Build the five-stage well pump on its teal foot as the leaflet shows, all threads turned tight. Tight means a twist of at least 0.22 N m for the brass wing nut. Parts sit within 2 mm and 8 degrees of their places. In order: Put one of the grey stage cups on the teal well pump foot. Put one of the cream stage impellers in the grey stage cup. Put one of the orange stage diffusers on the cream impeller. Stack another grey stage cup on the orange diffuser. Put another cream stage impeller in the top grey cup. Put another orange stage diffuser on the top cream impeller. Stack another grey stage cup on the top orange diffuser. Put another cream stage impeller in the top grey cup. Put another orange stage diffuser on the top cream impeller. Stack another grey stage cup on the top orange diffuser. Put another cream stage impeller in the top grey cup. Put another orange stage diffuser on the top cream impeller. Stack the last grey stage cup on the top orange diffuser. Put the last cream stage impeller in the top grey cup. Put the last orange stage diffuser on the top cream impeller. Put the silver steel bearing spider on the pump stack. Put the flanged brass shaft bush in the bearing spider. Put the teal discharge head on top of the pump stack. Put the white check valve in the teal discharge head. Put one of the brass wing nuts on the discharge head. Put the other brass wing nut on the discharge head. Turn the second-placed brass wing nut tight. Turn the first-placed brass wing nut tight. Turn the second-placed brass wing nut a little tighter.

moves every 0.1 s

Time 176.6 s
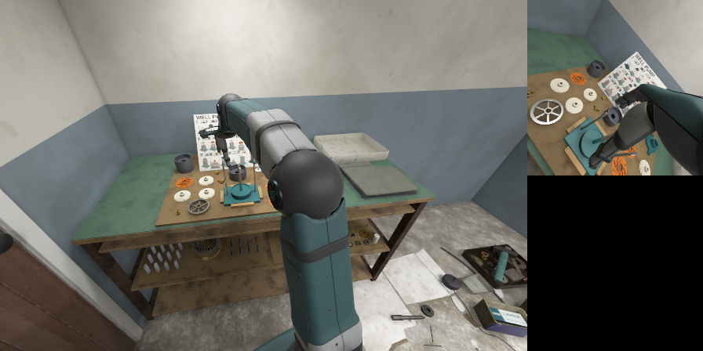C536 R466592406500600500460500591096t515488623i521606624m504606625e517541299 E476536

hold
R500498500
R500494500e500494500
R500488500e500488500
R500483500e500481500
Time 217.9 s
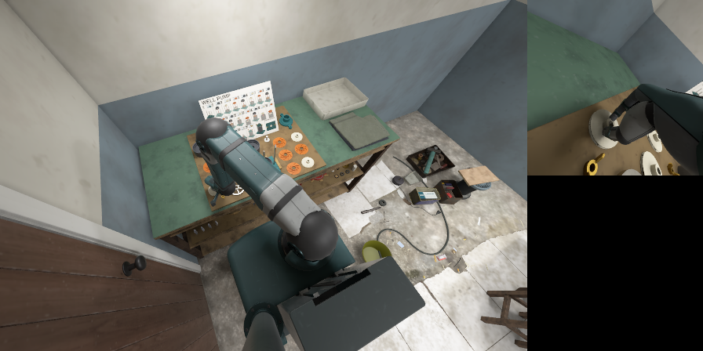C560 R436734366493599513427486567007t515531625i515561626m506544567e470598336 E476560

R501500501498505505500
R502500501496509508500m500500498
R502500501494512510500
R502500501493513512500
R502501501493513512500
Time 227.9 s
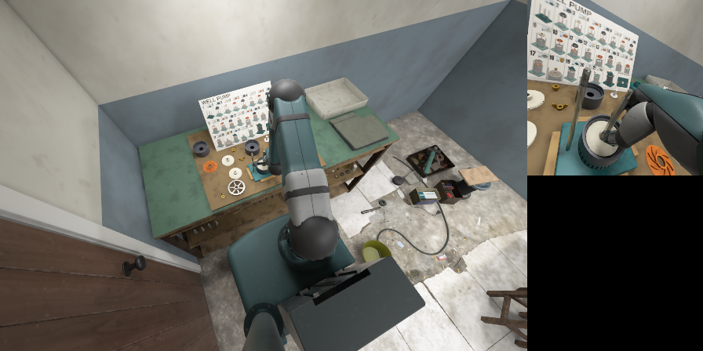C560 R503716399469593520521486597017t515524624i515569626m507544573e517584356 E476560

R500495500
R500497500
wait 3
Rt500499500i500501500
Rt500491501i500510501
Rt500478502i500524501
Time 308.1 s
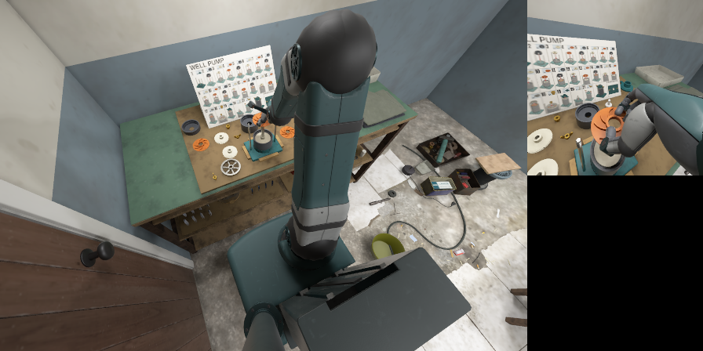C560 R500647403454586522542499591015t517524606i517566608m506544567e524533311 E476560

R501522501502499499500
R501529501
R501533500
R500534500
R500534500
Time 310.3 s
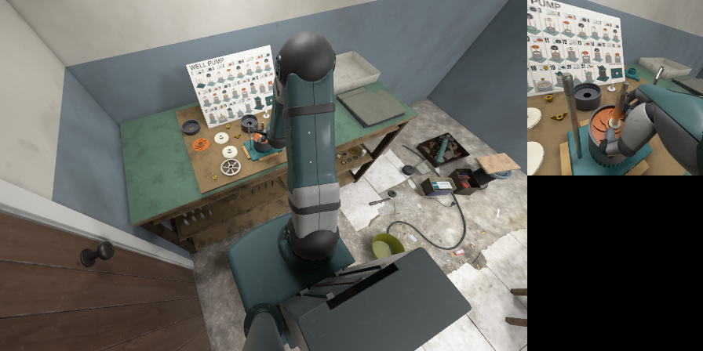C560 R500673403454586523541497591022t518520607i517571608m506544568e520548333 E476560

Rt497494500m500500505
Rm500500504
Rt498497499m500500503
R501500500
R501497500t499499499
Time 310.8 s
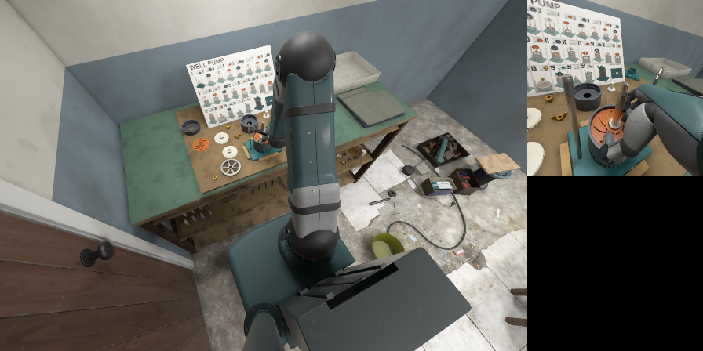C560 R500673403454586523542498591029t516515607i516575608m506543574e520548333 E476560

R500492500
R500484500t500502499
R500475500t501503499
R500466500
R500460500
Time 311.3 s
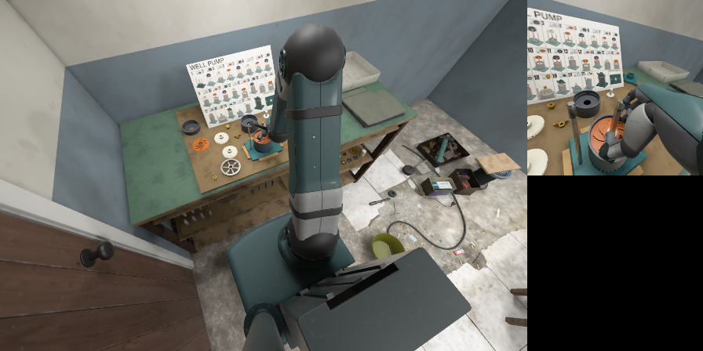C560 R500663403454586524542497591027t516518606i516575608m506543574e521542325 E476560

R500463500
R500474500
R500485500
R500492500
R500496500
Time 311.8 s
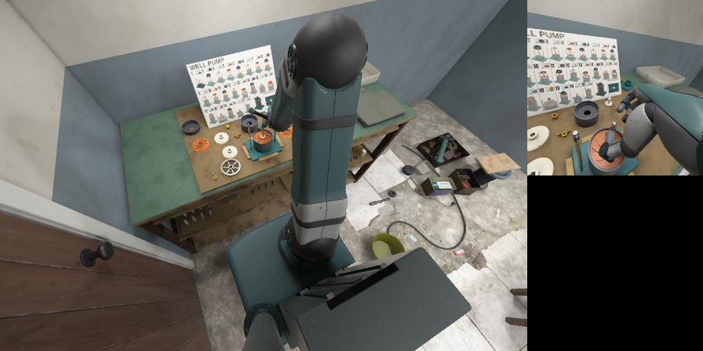C560 R500651403454586524542497591026t516518606i516575608m506543574e523535315 E476560

hold
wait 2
Rt501500501i500501502m500500501
Rt503496508i500507510m500501512
Rt502487515i501519516m498514535
Rt498476516i502524514m498537547
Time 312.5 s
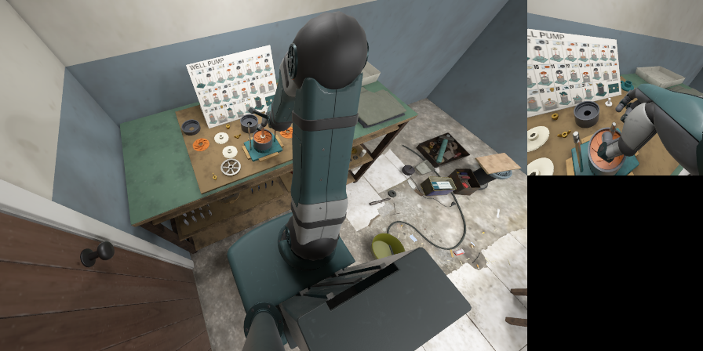C560 R500651403454586524542497591035t518514614i516584618m506544588e523535315 E476560

R500499500t497475510i504519507m498558538
Rt499482502i504508501m500544518
Rt499492499i503505499m500531503
Rt499496499
hold
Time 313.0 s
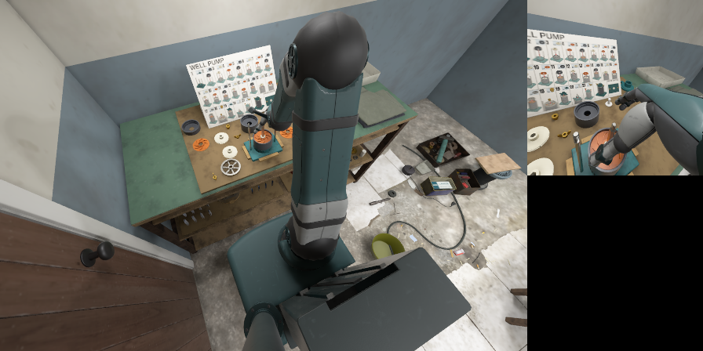C560 R500650403454586524541497591096t515488623i521605624m504604625e523535314 E476560

Rt500499500m500503500
hold
R500497500
R500490500
R498479503500499499500
R496468508500496496500
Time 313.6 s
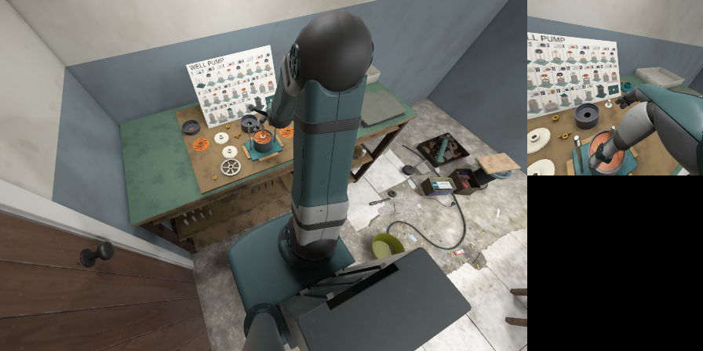C560 R500646403454586523541497591096t515487623i521606624m504607625e524533311 E476560

R493471514499493493500
R489486520498490490500
R486502525498488489500
R485511526498487488500
R486516525498486488500
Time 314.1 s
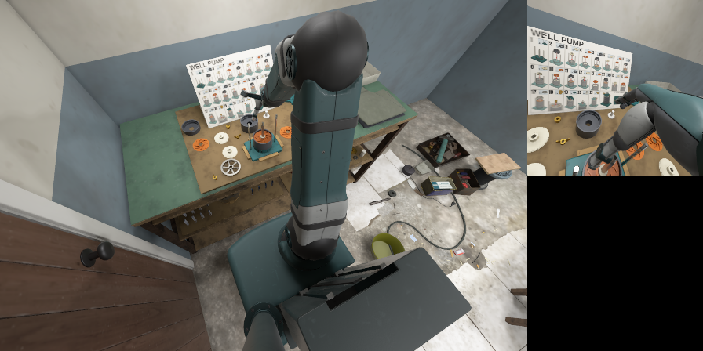C560 R495641413466593513523495597096t515487623i521606624m504607625e522535314 E476560

R486520525499486488500
R485525525499486489500
R485530525499487489500
R486535524499487489500
R486539524499486489500
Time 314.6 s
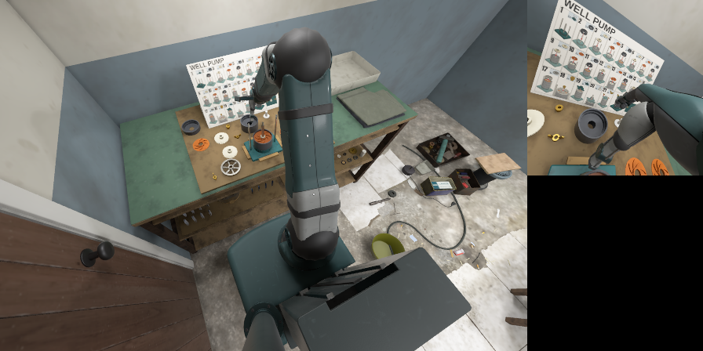C560 R488655426484599504497495600096t515487623i521606624m504607625e516547331 E476560

R486541524499486490500
R487539523499487491500
R489532518499490492500
R493521511500493495500
R496511506500496497500
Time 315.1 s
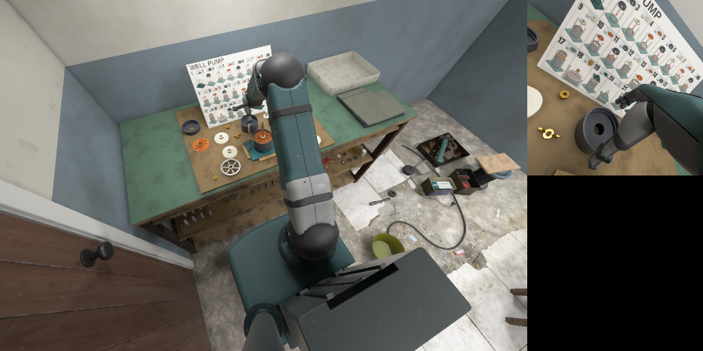C560 R483673435499600500476500597096t515487623i521606624m504607625e511563344 E476560

R498505503501498499500
R499503502
hold
R500500500500500500500
hold
R500500500
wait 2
R500505500
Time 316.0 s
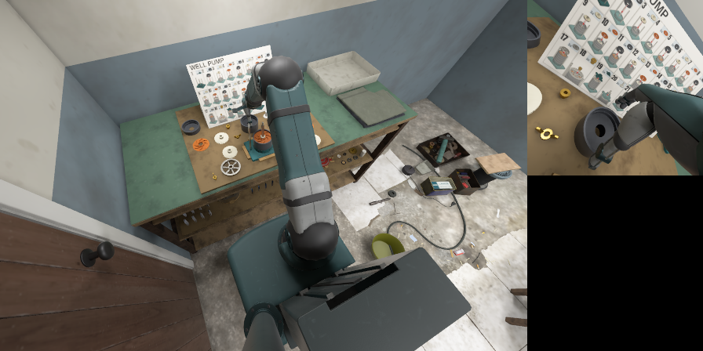C560 R483675437500600500474500597096t515487623i521606624m504607625e511565345 E476560

R501511500
R501515500
R501515500
R500512500
R500509500
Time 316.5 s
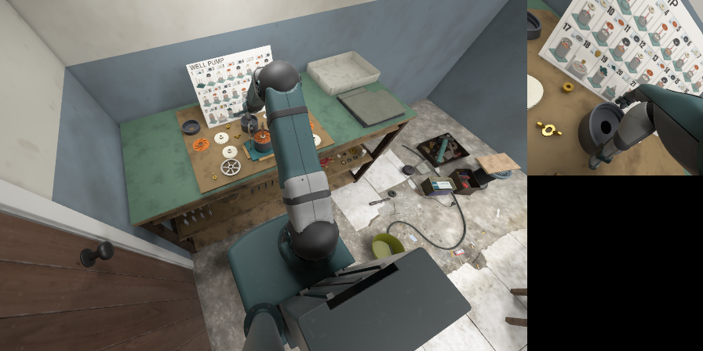C560 R483681437500600500474500597096t515487623i521606624m504607625e510568347 E476560

R500505500
hold
hold
hold
Rt500505501i500495501m500495500
hold
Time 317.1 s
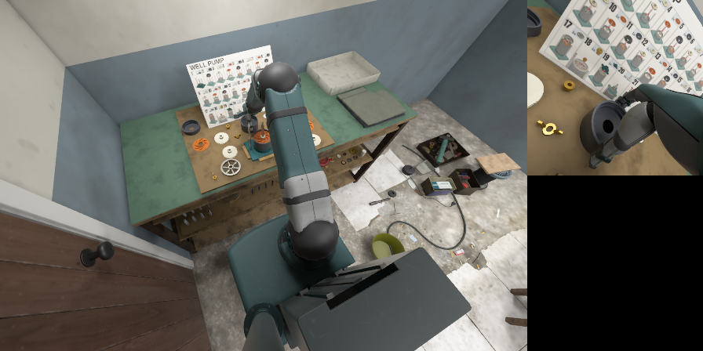C560 R483683437500600500474500597096t515490624i521603625m504604625e510569348 E476560

Rt500504501i500493501m500495500
Rt500507500i500494500m500495500
Ri500494500m500495500
Rt500504500i500498500m500495500
Rt500499500i500500501m500495500
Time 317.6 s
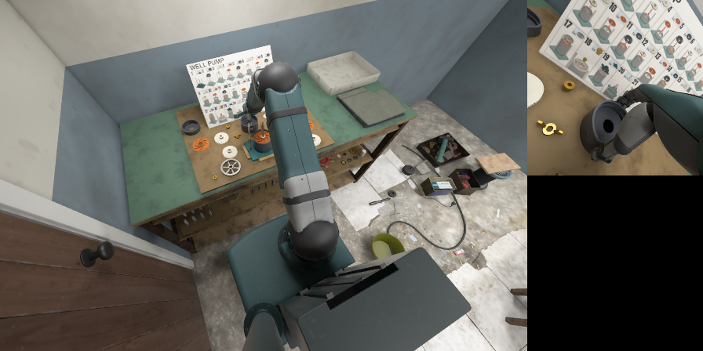C560 R483683437500600500474500597087t516495624i521598625m504598625e510569348 E476560

Rt500505501i500497501m500499500
Rt500510501i500494501
Rt500515501i500492500m500499500
Rt500515501i500491500m500497500
Ri500490501m500496500
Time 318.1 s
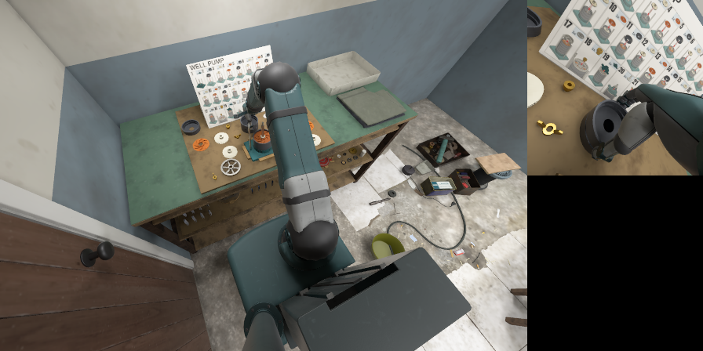C560 R483683437500600500474500597085t515497624i521597625m504598625e510569348 E476560

Rm500495500
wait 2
R500491500
R501481499
R502467496
R504457492
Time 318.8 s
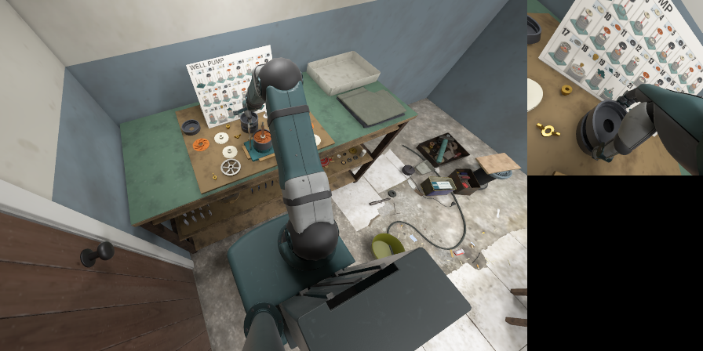C560 R483676436500600500475500597085t515497624i522597625m504598625e511564345 E476560

R507452486
R511452479500501500500
R514454473
R516456469499502500500
R518460464
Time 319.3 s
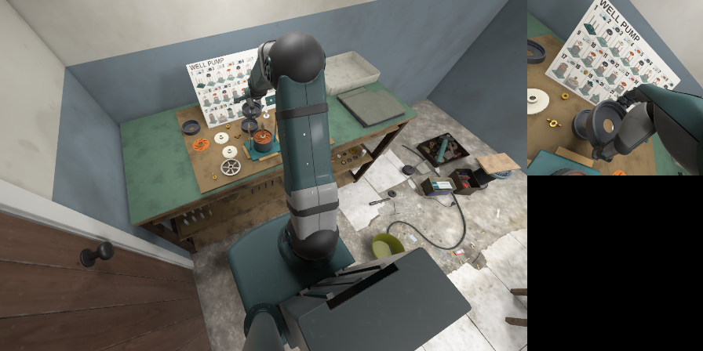C560 R489652425500600501476499597085t515497624i522597625m504598625e516546329 E476560

R520465461499502500500
R522471458499502500500
R522478459499502500500
R517486468499502500500
R510492480
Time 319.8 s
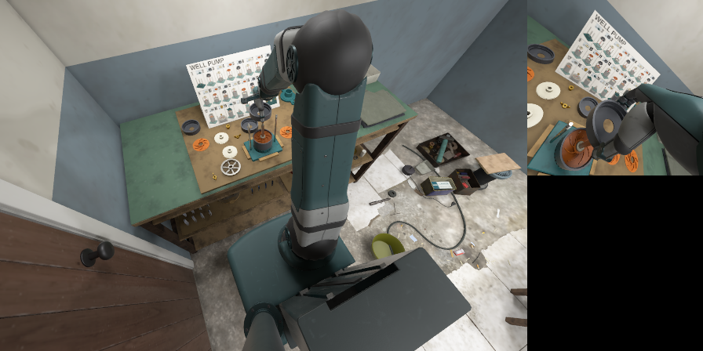C560 R499638405500600501480499598085t515497624i522597625m504598625e522532309 E476560

R505497490
R503499496
R502499498
R501499499500500500500
R501500499
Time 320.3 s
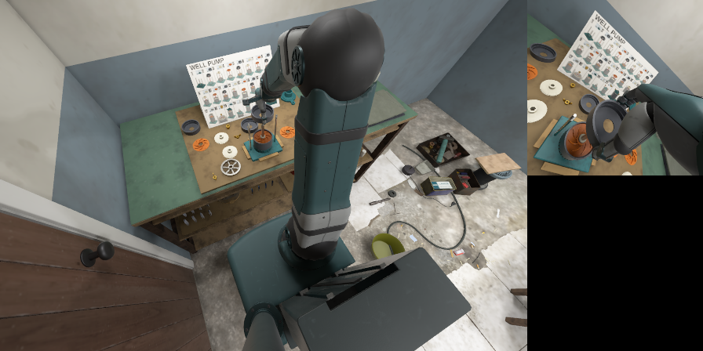C560 R500637402500600500480500598085t515497624i522597625m504598625e523531306 E476560

hold
hold
hold
R500505500
R500511499500499499500
R500515498500498499500t501512501i498490501m501496500
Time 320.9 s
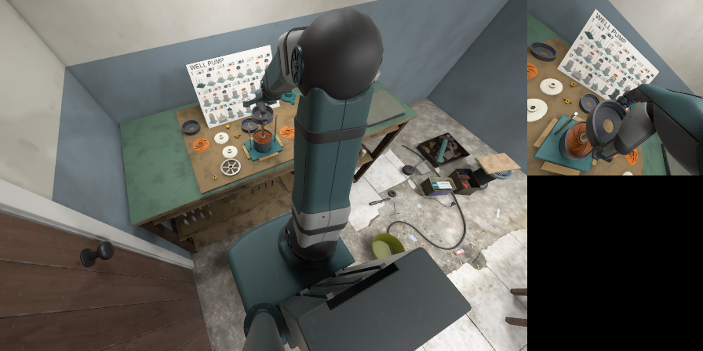C560 R500639402501600500480500598085t515497624i522597625m504598625e523532307 E476560

R499517498500498499500
R499522499501498499500
R500529500
R500534500
R500535500
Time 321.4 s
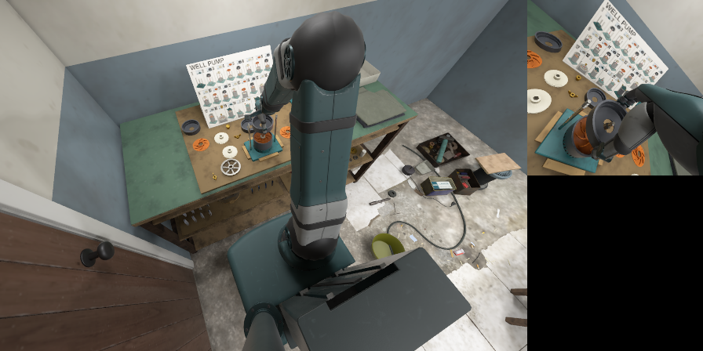C560 R500652401502600501477500597085t516497624i520597625m504597625e521535314 E476560

R500534500
R500531499
R501523499
R500514500
R500508500
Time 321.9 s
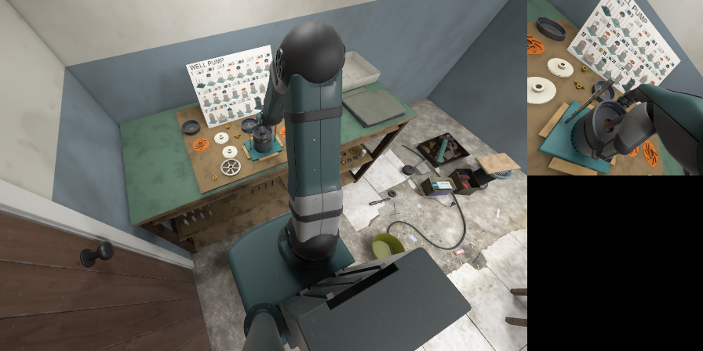C560 R500665401502600501477500597085t516497624i520597625m504597625e520541324 E476560

R500505501
hold
R500501502
R500500502
R500500502
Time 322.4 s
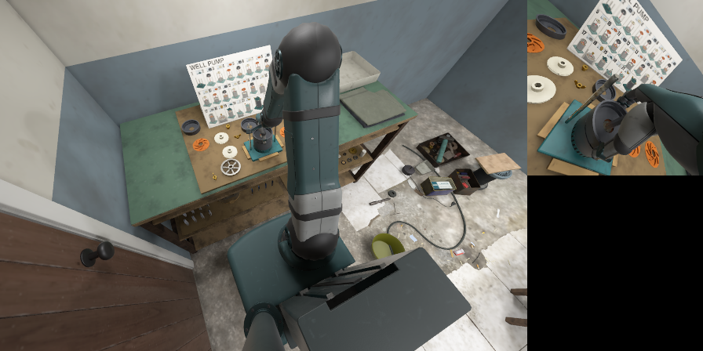C560 R500667402502600501477499597085t516497624i520597625m504597625e519542325 E476560

Rt499512501i500490501
hold
hold
Rt500506501i500495501m500498500
Rt501500500i499500500m499500500
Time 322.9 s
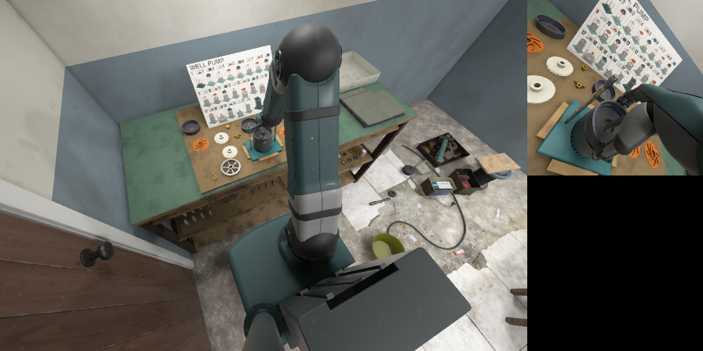C560 R500667402502600501477499597086t515496624i521597625m504597625e519542325 E476560

Rt501498500i499503500m500502500
Rt501496500i499504500m500505500
Rt500491499i500506500m501509500
Rt499491498i501507499
Rt499495499m500504500
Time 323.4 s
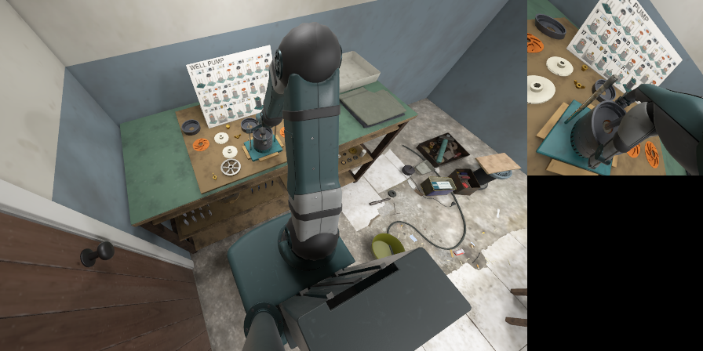C560 R500667402502600501477499597096t516487623i521606624m505606625e519542325 E476560

Rt499500500
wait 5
R500499500
R500496500
R500491500
R500484500
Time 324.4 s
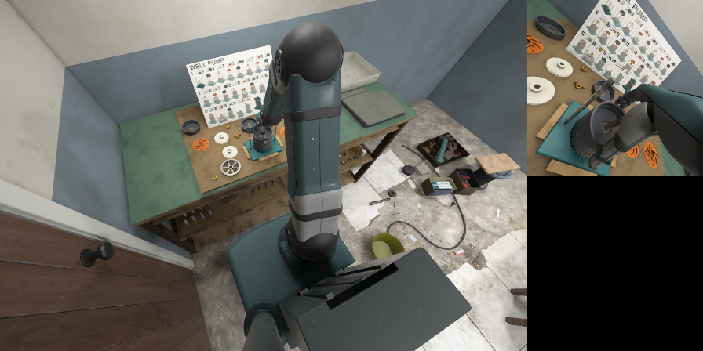C560 R500665402502600501477499597096t515487623i521606624m504606625e519541324 E476560

R500477500
R500475500
R500480500
R500487500
R500493501
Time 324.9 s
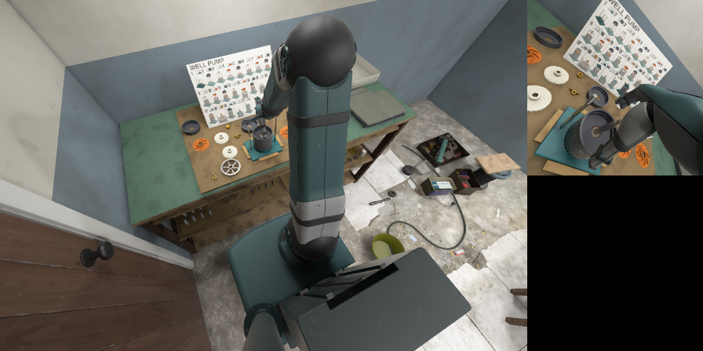C560 R500655402502600501477499597096t515487623i521606624m504606625e521537317 E476560

R500496500
hold
hold
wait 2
Ri499500500m500493501
Ri497500500m500467495
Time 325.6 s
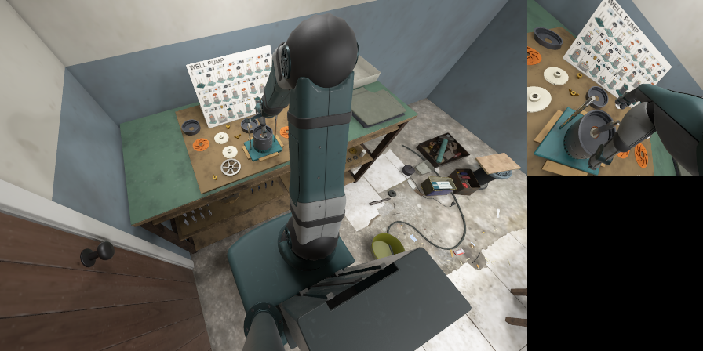C560 R500654402502600501477499597096t515487623i521605624m504603626e521536317 E476560

Ri495500499m501444473
Ri495500499m502447456
Rm503470459
R500500500m503491474
Rm500497491
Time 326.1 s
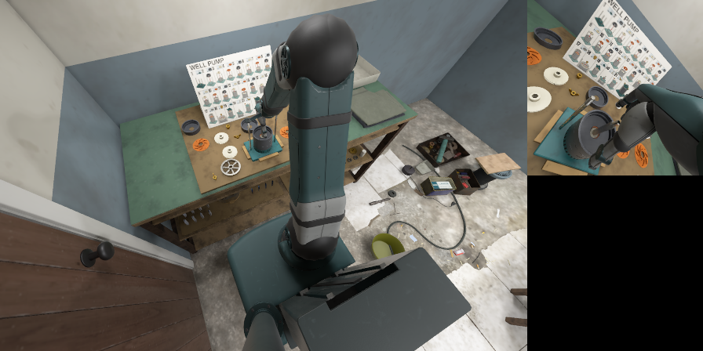C560 R500654402502600501477499597070t515487623i515601625m506545579e521536317 E476560

Rm500499494
hold
hold
hold
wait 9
R500492500t500511501i500495500
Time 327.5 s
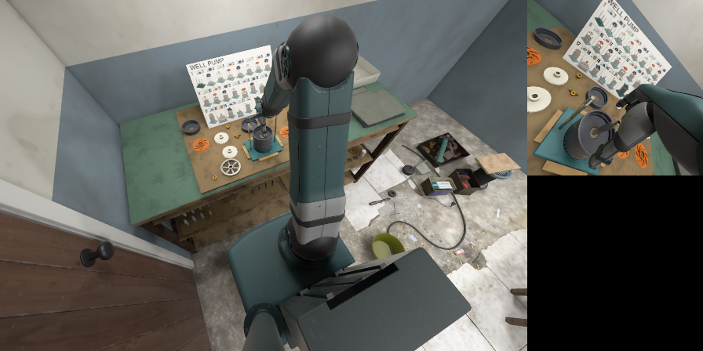C560 R500654402502600501477499597070t515488623i515601625m506543574e521536317 E476560

R498484499500501501500t500517501i500489500
R489478498500504505500t500516501
R479478496501507509500t500513500
R471484494501509512500t500506500i500493499
R467491493501510514500t500506500i500495500
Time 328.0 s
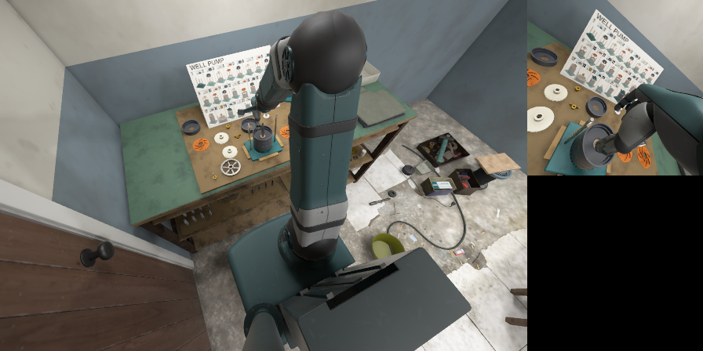C560 R493645401491600502486497599044t515507624i515589625m506543574e521533310 E476560

R465498493501510515500i500494500
R465504492500510516500t500505500i500497500
R466512492499510516500t500511500i500490500m500500497
R466518493499509516500t500503500i500497500m500500499
R466527493499508516500t500497500i500501500m500500501
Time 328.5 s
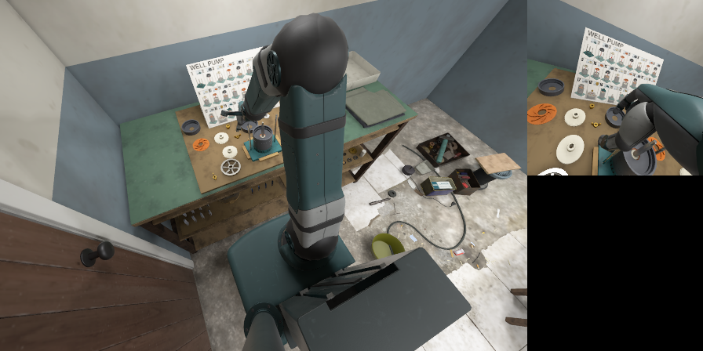C560 R474648398465594506505496600029t515517624i515578625m506544573e515535312 E476560

R468534493499508515500t500494500m500500502
R474542494499506513500
R481547495499505509500
R488550497499503506500
R494547499
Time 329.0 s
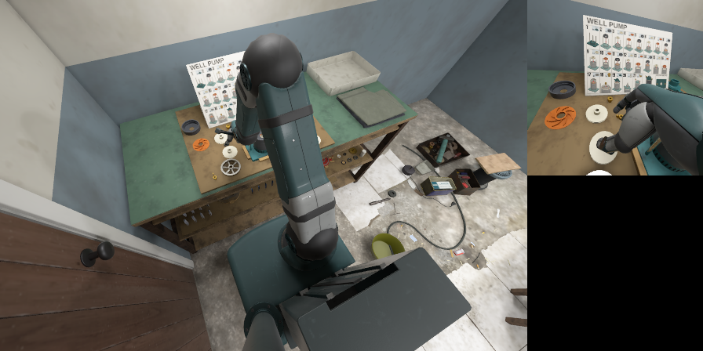C560 R462670395448585508516500599037t515511624i515582625m506544574e504547327 E476560

R498535499
R499521499500500501500
R500510499
R501505500
R501502501
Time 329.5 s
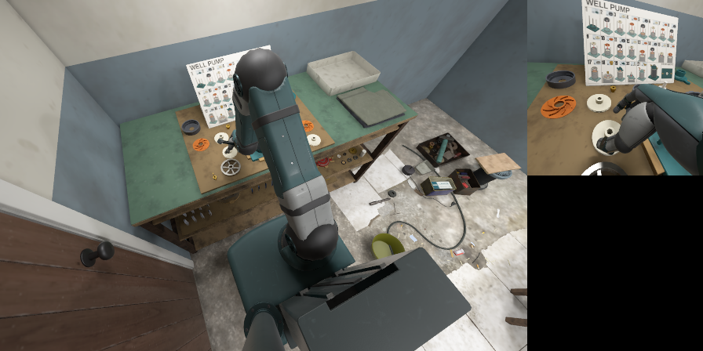C560 R461681395447584509516500599037t515511624i515582625m506544574e501555334 E476560

R500501500
hold
hold
hold
R501505500t500511500i500489500
R501511500i500491499m500500499
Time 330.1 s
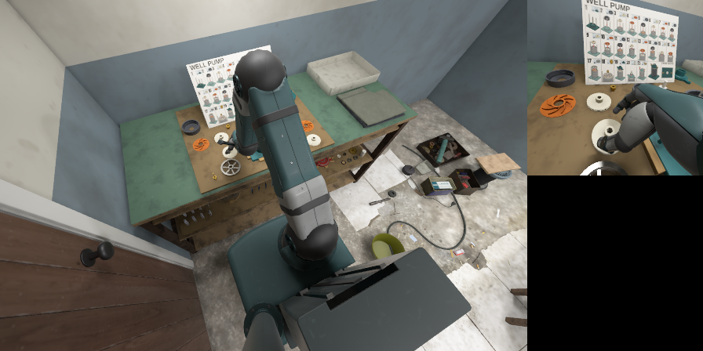C560 R461682395447584509516500599030t515515624i515578626m506544574e500556335 E476560

R501515500500501501500t500505500i500497500m501500500
R500515500t500504500i500496500m501500500
R500512500t500504499i500495500m500500501
R500508500t501519496i502480496m499500498
Rt500505499i500495499m499500500
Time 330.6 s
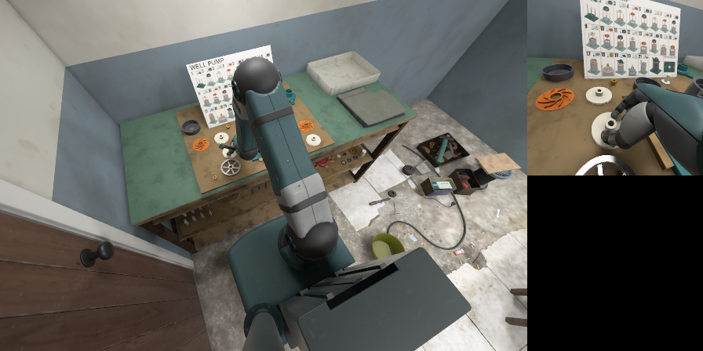C560 R461688395446584509517500599010t515529623i516564624m506543573e499561338 E476560

R500502500t501514497i501486497m500500497
R500500500t500491502i499510502m500500501
Ri499509502
Rt499489502i499511502
Rt499496501i499504501
